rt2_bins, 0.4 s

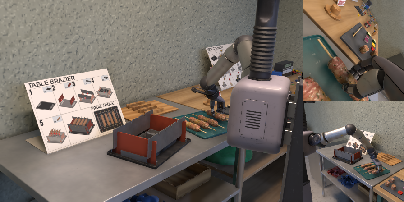R 316 -613 42, 0 0 -100, -43 -90 0, 20, tips 13 24 104, 17 57 105, 4 56 105, -10 53 102. Base. Camera -79 1080 641, 39 -87 -30, -91 -41 2

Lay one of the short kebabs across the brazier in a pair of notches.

0 128 128 137 128 128 128 238 128 128 128 128 128 128 128 128 128 128 128 128 128 128 128
